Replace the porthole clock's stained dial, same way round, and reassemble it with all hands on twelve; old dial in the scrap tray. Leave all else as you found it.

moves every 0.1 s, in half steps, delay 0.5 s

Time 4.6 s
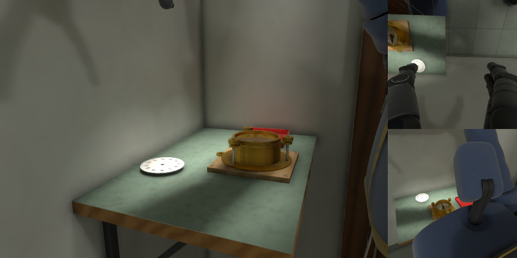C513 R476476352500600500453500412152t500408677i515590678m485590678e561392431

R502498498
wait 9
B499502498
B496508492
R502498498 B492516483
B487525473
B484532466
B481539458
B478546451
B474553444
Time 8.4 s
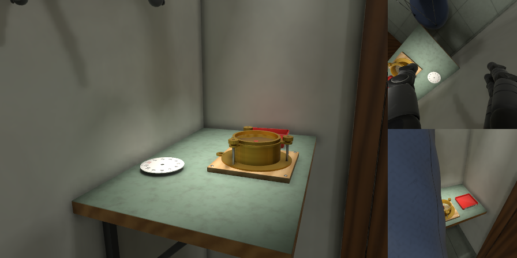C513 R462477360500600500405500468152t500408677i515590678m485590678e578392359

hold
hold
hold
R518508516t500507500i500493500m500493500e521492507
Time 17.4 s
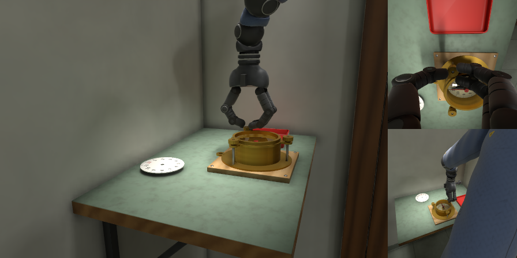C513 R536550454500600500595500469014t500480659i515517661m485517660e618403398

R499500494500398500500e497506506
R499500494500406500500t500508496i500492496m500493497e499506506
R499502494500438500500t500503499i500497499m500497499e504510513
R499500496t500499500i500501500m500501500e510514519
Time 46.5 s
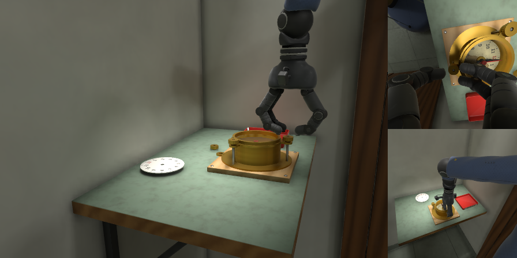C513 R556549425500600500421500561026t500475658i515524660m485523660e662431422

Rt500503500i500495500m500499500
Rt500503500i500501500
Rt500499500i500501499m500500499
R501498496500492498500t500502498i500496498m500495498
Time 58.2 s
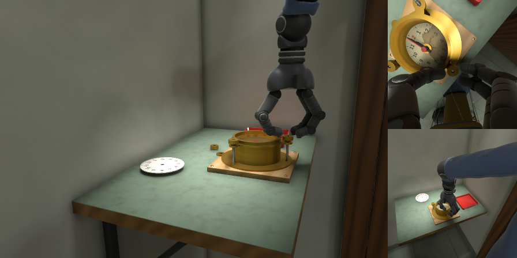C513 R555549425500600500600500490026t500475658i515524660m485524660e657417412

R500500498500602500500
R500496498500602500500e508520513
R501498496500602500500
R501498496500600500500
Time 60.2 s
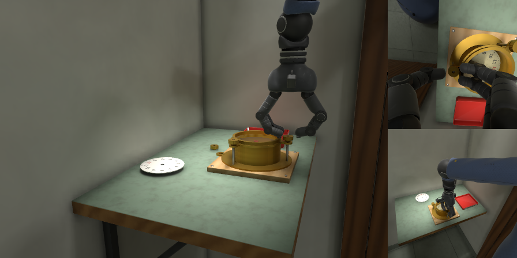C513 R556550425500600500416500555025t500476658i515523660m485523660e662434423

Rt500501498i500498498m500498498
R500500498500474500500t500505496i500494496m500494496e501494496
R500498498500436500500t500508494i500491495m500491495
R500498498500410500500t500510495i500491496m500490496e499486492
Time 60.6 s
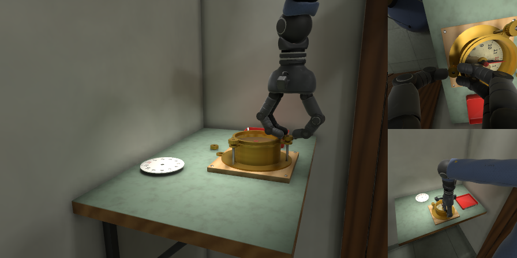C513 R556550425500600500421500561015t500481658i515518660m485518660e662435424

R500498498500398500500
R500498498502396500500e497486492
R500498498502398500500t500510494i500490495m500490495
R499498496500398498500e495484489
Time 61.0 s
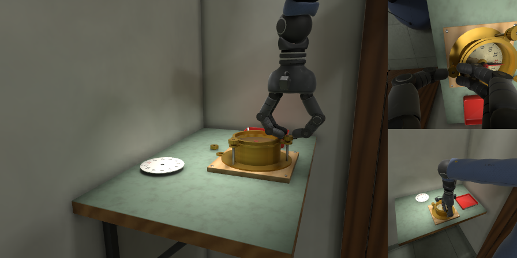C513 R556550425500600500407500536015t500481658i515518660m485518660e662433423

R499498496500398498500
R499498496500398500500e495484489
R499498496500398500500
R501498496500396500500e495484489
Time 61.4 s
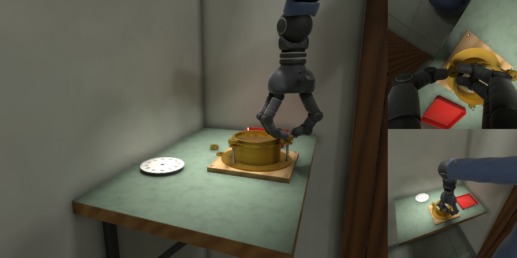C513 R556550425500600500404500472014t500481658i515517660m485518660e661430421

R499498496500398500500
R499498496500398500500e493484489
R499498496500398500500
R499498496500396500500e493482489
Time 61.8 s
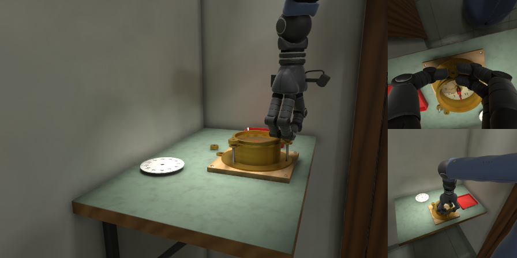C513 R556550425500600500447500415014t500481658i515517660m485518660e660426418

R499498496500396500500
R499500494500396500500e492482487
R499500494500396500500
R499500494502398500500
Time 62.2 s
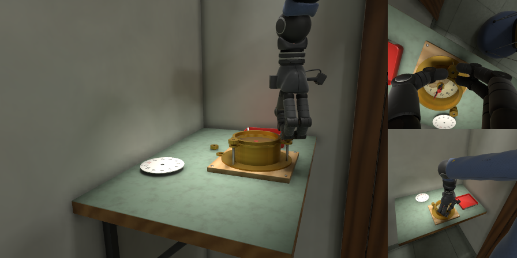C513 R556550426500600500517500402014t500480658i515517660m485517660e658422416

R499500494500398500500e490482487
R499500494500398498500
R499500494500398498500
R499500494500398500500e492484487
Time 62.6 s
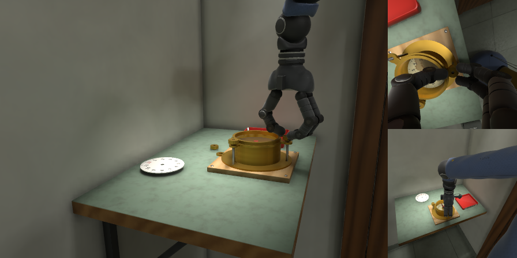C513 R555550426500600500579500439014t500480658i515517660m485517660e656418413

R501500494500398500500
R501500492500396500500e490482485
R501500492500398500500e490482485
R501500492500398500500e490482485
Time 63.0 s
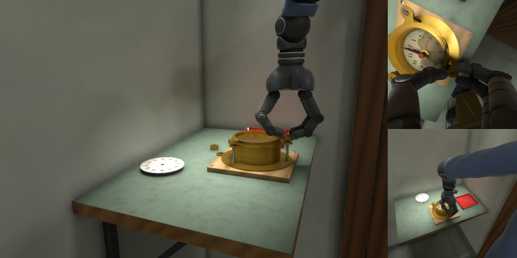C513 R555550425500600500600500508014t500480658i515517660m485517660e654414410

R501500494500398500500t500510495i500491495m500491496e488484484
R501500494500424500500t500505498i500496498m500496498
R501500494500462500500t500499500i500499500m500499500e505510509
Rt500498500i500501500m500501500e513522522
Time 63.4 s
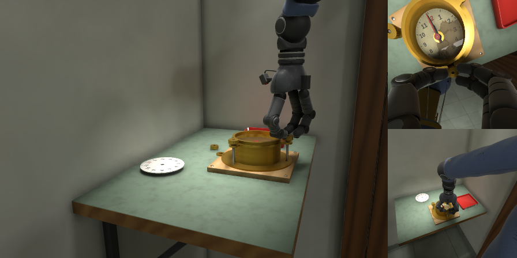C513 R555550425500600500569500573014t500480658i515517660m485518660e652409406

R501498496t500496500i500502500m500503500e515526524
R498496498500524500500t500495500i500504500m500504500e514524520
R496492498500564500500t500496500m500504500
R496492499500594500500i500504500m500503500
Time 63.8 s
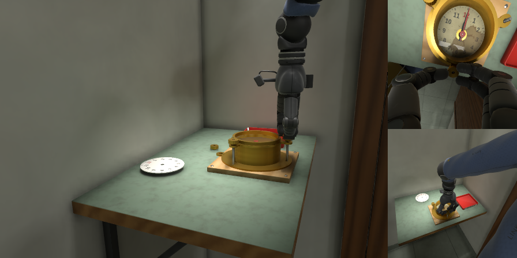C513 R555550425500600500523500597015t500481658i515518660m485518660e650407403

R498496500500602500500i500502500e510522519
R498498500500600500500
R498498500500602500500t500500501
R500498500500600500500e508524519
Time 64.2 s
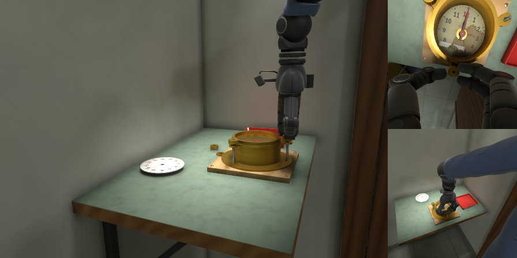C513 R555549425500600500542500591023t500476658i515521660m485522660e653411407

R500498500500600498500
R500498498500602498500
R500498498500602500500e510524515
R500498498502600500500
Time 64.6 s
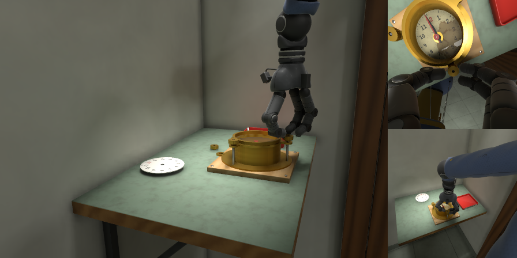C513 R555549425500600500592500539026t500475658i515523660m485523660e656416411

R500496498502600500500
R498498498500600500500e508522515
R500498498500602500500
R500498498500600500500e506520515
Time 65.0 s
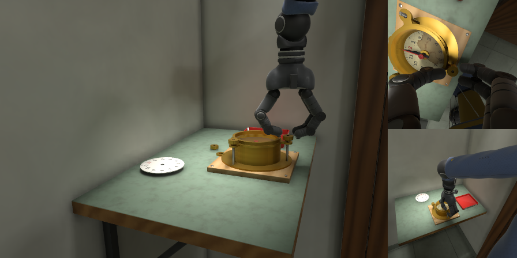C513 R555549425500600500594500467026t500475659i515523660m485523660e658420414

R502498498500600500500
R501498496500602500500e506522515
R501498496500602500500
R501498496500600500500e501508504
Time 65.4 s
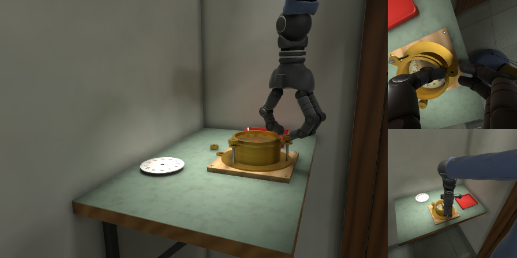C513 R556549425500600500548500412026t500475659i515523660m485523660e659424417

R499498496500594500500e500500500
R499496496500594500500
R499498496500598500500e505518511
R500500498500600500500
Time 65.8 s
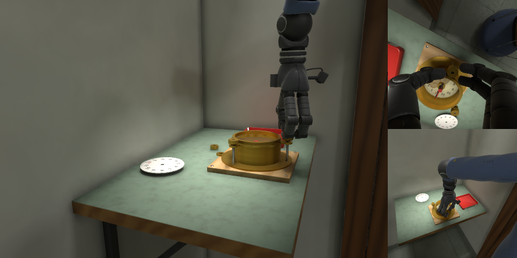C513 R556549425500600500477500403026t500475659i515523660m485523660e661428419

R498498498500600500500e505518511
R498496498500600500500
R499496496500602500500e505518511
R499500496500602500500
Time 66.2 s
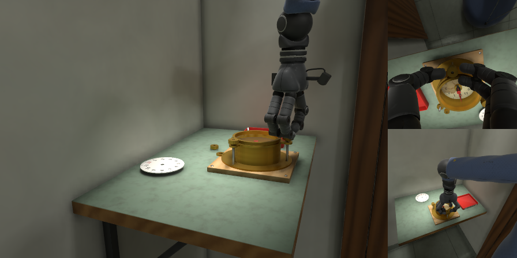C513 R556549425500600500419500441026t500475659i515523660m485523660e661429420

R497500496502602500500e504520513
R498502498500582500500t500505500i500494500m500495500
R498502498500542500500
R498502498t500505500m500495500
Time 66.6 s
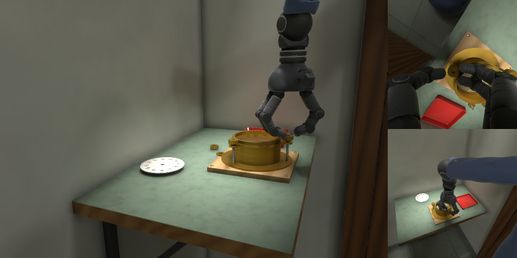C513 R556549425500600500400500509026t500475659i515523660m485523660e662432422

Rt500503500i500494500m500495500
Rt500503500i500499500m500498500
Rt500500499i500498499m500498499
Rt500504496i500494496m500495496
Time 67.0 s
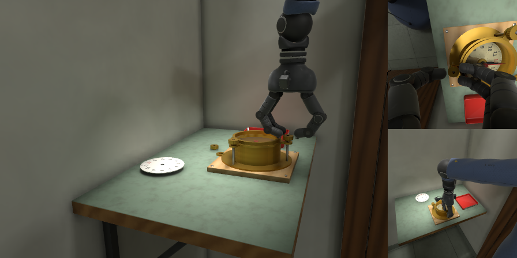C513 R556550425500600500421500561019t500479659i515519661m485520660e662436424

R499500496500482500500t500508494i500490495m500491495
R501498496500444500500t500509495i500490495e501492494
R501498496500412500500t500508496i500491495
R501498496500398498500e499484492
R501498496500398498500
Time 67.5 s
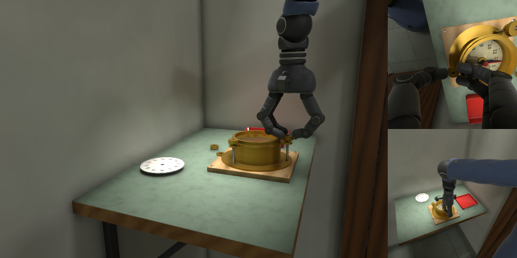C513 R556550425500600500420500560015t500481658i515518661m485518660e662436424

R501498496500398500500e497484490
R501498496500396500500
R501498496500396500500e497486492
R501498496500396500500
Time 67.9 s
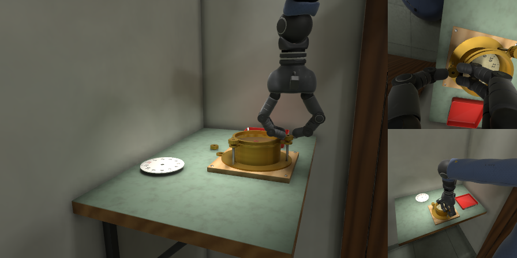C513 R556550425500600500401500513015t500481658i515518661m485518660e662433423

R501498496500398500500e497486490
R501498496500396500500
R501498496502398500500e493484489
R501498496500398500500
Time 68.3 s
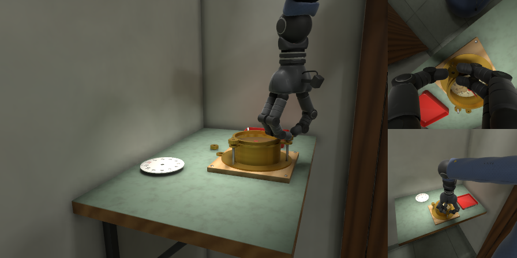C513 R556550425500600500418500443015t500481658i515517661m485518660e661429420

R501498496500396498500e493484489
R501498496500398498500
R501498496500398500500e494482487
R499498496500398500500
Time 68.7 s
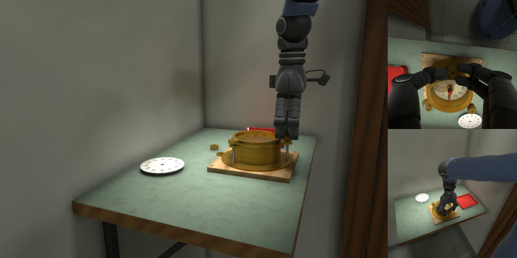C513 R556550426500600500477500403015t500480658i515517660m485518660e660426418

R499498496500396500500e494482487
R499498496500396500500
R499498494500396500500e492482487
R499496494500396500500
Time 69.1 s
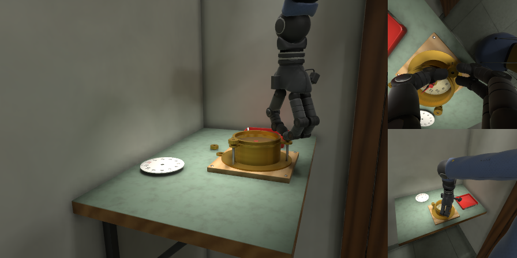C513 R555550425500600500548500412015t500480658i515517660m485517660e658422415

R499496494500398500500e490480485
R499496494500398500500
R499494494500398500500
R499494494500396500500e490480483
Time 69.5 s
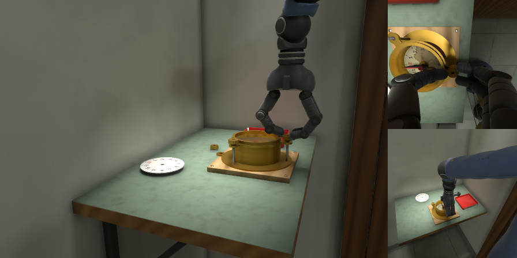C513 R555550425500600500597500476015t500480658i515517660m485517660e656418412

R499492494502396500500
R499492494502398500500
R501492496500398500500e490480483
R499490496500416500500t500509496i500489495m500491496e492484485
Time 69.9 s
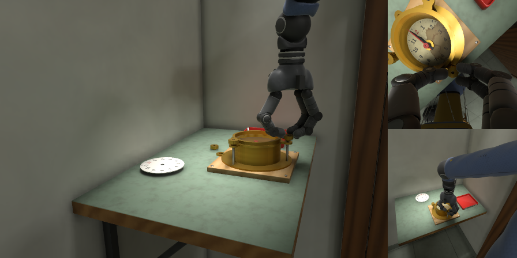C513 R555550425500600500592500539014t500480658i515517660m485517660e654413409

R499488496500454500500e502498498
R499486496e513514512
R498484498e514518514
R500486498e513516512
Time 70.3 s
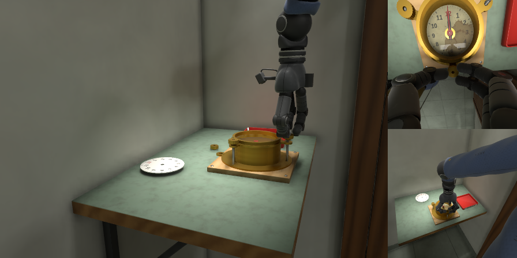C513 R555549425500600500541500591014t500481658i515518661m485517660e652408405

R498490498t500507496i500491496m500494497e507510509
Re501506506
Rt500508496
hold
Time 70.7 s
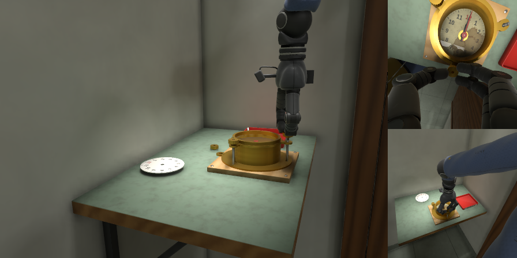C513 R555547425500600500522500598014t500480659i515517661m485516660e654409405

hold
R477492491500512500500
R450488482502530500500
R423490472502554498500t500509495m500494497
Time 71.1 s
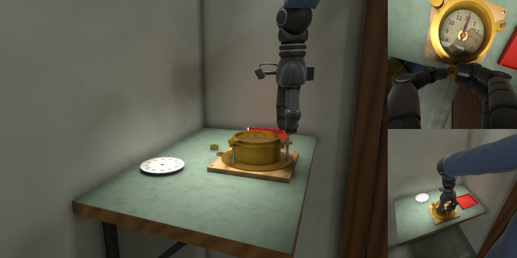C513 R555546425500600500522500597014t500480660i515517661m485516660e655410406

R411494469500574498500t500510494i500490495m500493496
R409496468500584500500t500511493m500492496e425520521
R413498469500588502500e431522519
R417498469502590502500e433526520
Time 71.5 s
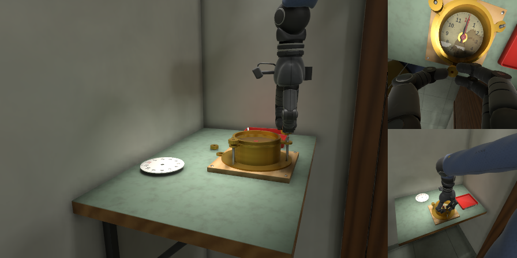C513 R551545423500600500532500595014t500480660i515517661m485516660e651410406

R419498470502592502500e433530520
R417500469500594502500e429534519
R417506471500594502500e427538519
R427524475500592500500e430548525
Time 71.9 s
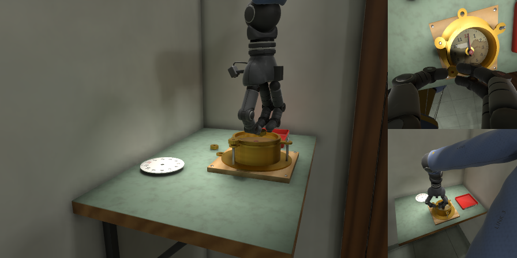C513 R532544417501600500579499562014t500480660i515517661m485516660e634413410

R442550479500594500500e437562534
R462572485502590502500e453572540
R481582492502580502500e468576542
R495574495500562502500e481568538
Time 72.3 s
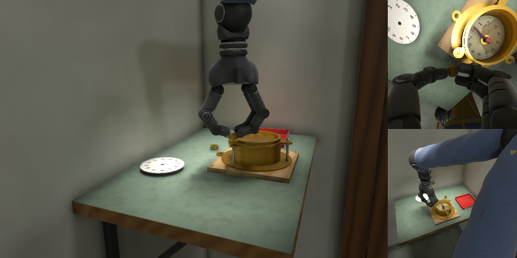C513 R513546411500600500600500491014t500480660i515517661m485516660e619419413

R500554498500540500500
R500532498502520500500
R499518496502508500500t500510494m500493497
R498510498t500508495i500492496m500495498
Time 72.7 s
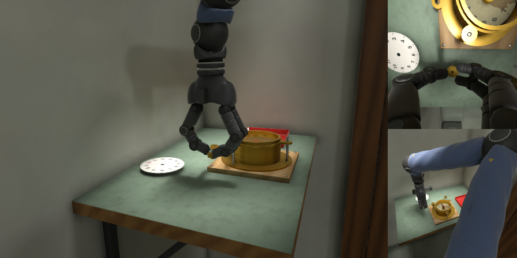C513 R506559408500600500580500440014t500480660i515517661m485516660e609432421

hold
Rt500509495i500491496m500494497
Rt500510494i500490495m500493497
Rt500511494i500489495
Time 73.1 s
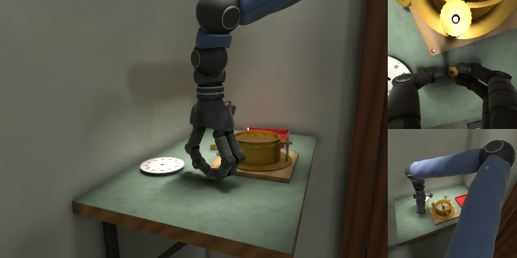C513 R506568408500600500566500425014t500480660i515517661m485516660e607439424

Rm500492496
hold
Rt500506497i500494497m500495498
R500500498500498500500t500501500i500499500m500499500
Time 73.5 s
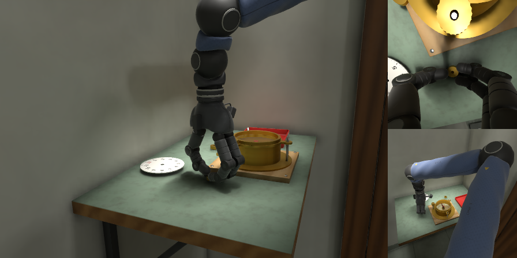C513 R506568408500600500566500425014t500480659i515517661m485516660e606439425

Rt500499500i500501500m500501500
R500500500500500500500t500497500i500503500m500503500
R498498500t500495500i500505500m500505500
R498492498i500505500m500506500
R499484496m500504500
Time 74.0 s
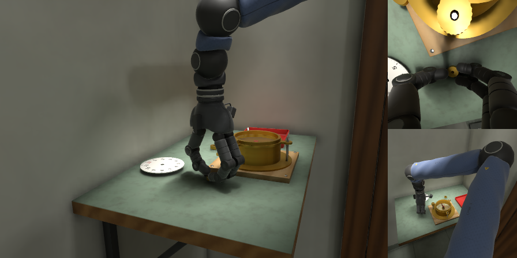C513 R506568408500600500566500425014t500480659i515517661m485517661e607440425

R500476498i500501499
R500478498
Rm500500499
R498496498t500501500
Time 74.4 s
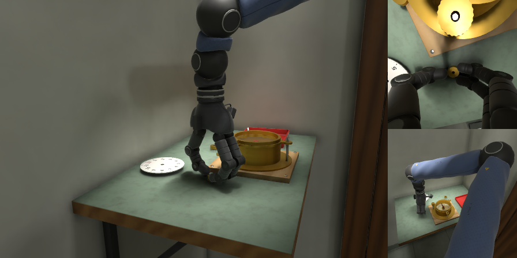C513 R506568409500600500566500425021t500477659i515521661m485520661e607440425

R498498498
hold
hold
hold
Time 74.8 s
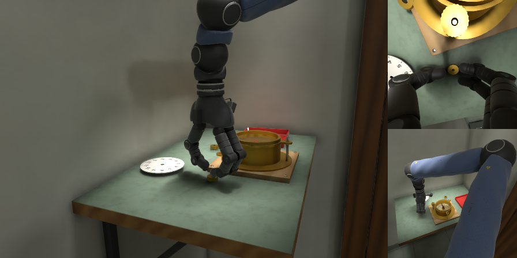C513 R506564408500600500567500425025t500475659i515522660m485523661e608438424

R498500498
hold
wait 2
R498474498500516500500t500499500i500501500m500501500
R498452498500536500500
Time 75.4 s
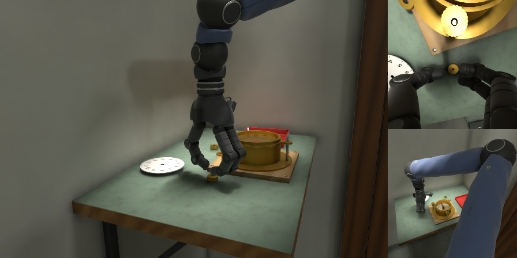C513 R506564408500600500567500425024t500476659i515522660m485523660e608438424

R500446498500566500500e514490498
R500454498500590500500e512500503
R502460502500602500500e511510507
R503464504500604500500e513514512
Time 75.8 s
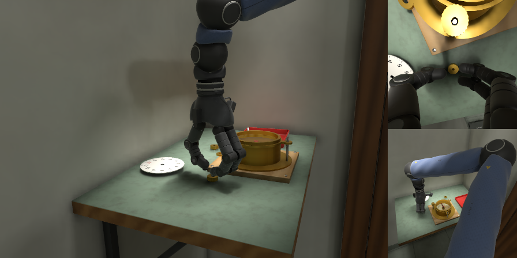C513 R506563408500600500564500423024t500476659i515523660m485523660e608437424

R509470507500604500500e517516512
R513474510500604500500e517516512
R517480512500604500500
R520484517500604500500
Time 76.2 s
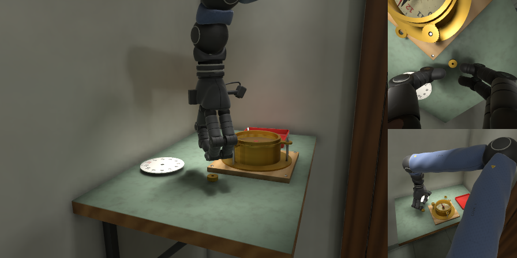C513 R506553409500600500510500401026t500475659i515523660m485524660e611436424

R520490517500600498500e521516513
R520494517500596498500e519486496
R522496519500598500500e523488497
R526496521500602500500e529506508
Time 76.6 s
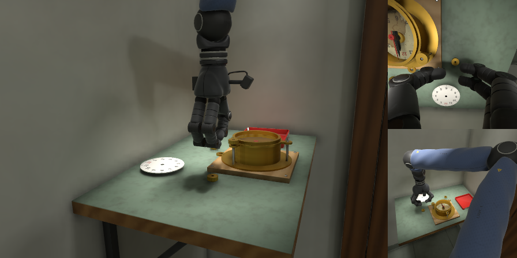C513 R509548411500600500439500421026t500475659i515523660m485524660e616439426

R527500524500602500500e530496502
R527500524502596500500e528492500
R524500519502576500500e527490497
R520502515500546500500e521484493
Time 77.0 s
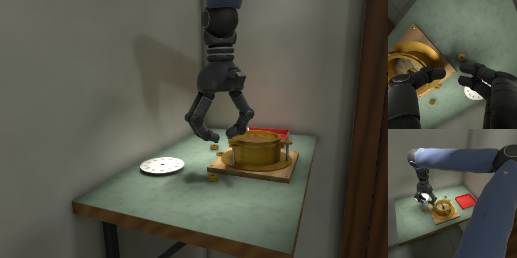C513 R514547415500600500402500481026t500475659i515523660m485524660e621439427

R513500512500522500500e511480489
hold
hold
hold
